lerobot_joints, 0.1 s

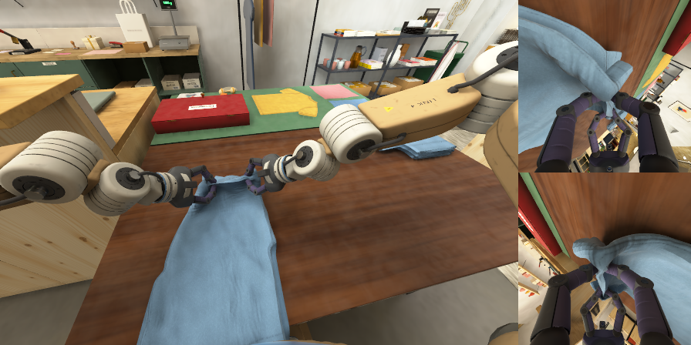R joints 114 27 -115 120 -35 -27 -16, 471 -48 881, 55 49 -67, -77 0 -63, 3, tips 0 -13 144, 0 6 142. L joints 94 32 -88 121 -55 -32 -22, 464 53 882, 55 -50 -67, 77 1 63, 0, tips 0 11 144, 0 -5 142. Torso joints 375. Base. Camera 117 -15 1248, 71 -13 -69, -18 -98 0
{"right_j1.pos": 113.6, "right_j2.pos": 26.5, "right_j3.pos": -114.6, "right_j4.pos": 119.6, "right_j5.pos": -34.8, "right_j6.pos": -27.4, "right_j7.pos": -16.2, "right_grip.pos": 2, "right_thumb_x.pos": 0.0, "right_thumb_y.pos": -13.2, "right_thumb_z.pos": 144.0, "right_index_x.pos": 0.0, "right_index_y.pos": 5.9, "right_index_z.pos": 141.7, "left_j1.pos": 93.9, "left_j2.pos": 31.9, "left_j3.pos": -87.5, "left_j4.pos": 121.0, "left_j5.pos": -55.3, "left_j6.pos": -32.2, "left_j7.pos": -21.8, "left_grip.pos": 0, "left_thumb_x.pos": 0.0, "left_thumb_y.pos": 11.2, "left_thumb_z.pos": 143.6, "left_index_x.pos": 0.0, "left_index_y.pos": -5.4, "left_index_z.pos": 142.0, "t1.pos": 375.3, "forward.pos": 0.0, "left.pos": 0.0, "turn_left.pos": 0.0}

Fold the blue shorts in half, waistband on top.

{"right_j1.pos": 113.6, "right_j2.pos": 26.6, "right_j3.pos": -114.6, "right_j4.pos": 119.6, "right_j5.pos": -34.8, "right_j6.pos": -27.4, "right_j7.pos": -16.3, "right_grip.pos": 0, "right_thumb_x.pos": 0.0, "right_thumb_y.pos": 13.2, "right_thumb_z.pos": 128.8, "right_index_x.pos": 0.0, "right_index_y.pos": -26.6, "right_index_z.pos": 119.9, "left_j1.pos": 93.8, "left_j2.pos": 31.9, "left_j3.pos": -87.5, "left_j4.pos": 120.6, "left_j5.pos": -55.0, "left_j6.pos": -32.0, "left_j7.pos": -22.3, "left_grip.pos": 0, "left_thumb_x.pos": 0.0, "left_thumb_y.pos": -14.8, "left_thumb_z.pos": 128.3, "left_index_x.pos": 0.0, "left_index_y.pos": 27.2, "left_index_z.pos": 119.1, "t1.pos": 375.3, "forward.pos": 0.0, "left.pos": 0.0, "turn_left.pos": 0.0}
